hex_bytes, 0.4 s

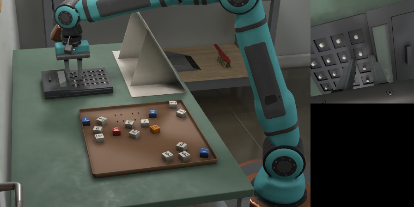R -266 752 1630, 1 100 0, -97 1 -25, 29. Base. Camera 791, 1 46 89, 100 -2 0

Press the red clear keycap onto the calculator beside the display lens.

8017E9770800800800B80800800800
